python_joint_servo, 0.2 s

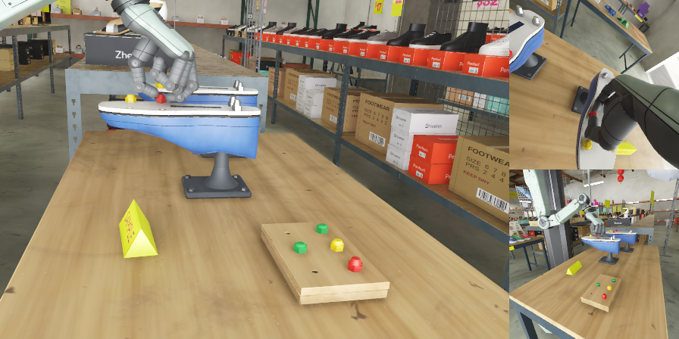R joints -85 -2 122 -15 -95 27, 147 416 160, -9 -12 -99, 59 79 -14, 3, tips 23 40 129, 25 71 131, 8 52 77, -13 50 69. Torso joints 721. Base. Camera 932 65 297, -77 56 -29, 57 82 6
arm.servo_j([-1.483, -0.043, 2.137, -0.256, -1.655, 0.471])
arm.gripper.move(0.003)
arm.move_thumb(0.023, 0.040, 0.129)
arm.move_index(0.025, 0.071, 0.131)
arm.move_middle(0.008, 0.052, 0.077)
arm.move_ring(-0.013, 0.050, 0.069)
torso.move(0.721)
base.move(0.000, 0.000, 0.000)

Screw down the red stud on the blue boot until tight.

arm.servo_j([-1.561, -0.014, 2.102, -0.408, -1.761, 0.798])
arm.gripper.move(0.000)
arm.move_thumb(0.023, 0.050, 0.124)
arm.move_index(0.026, 0.061, 0.126)
arm.move_middle(0.008, 0.053, 0.076)
arm.move_ring(-0.013, 0.050, 0.068)
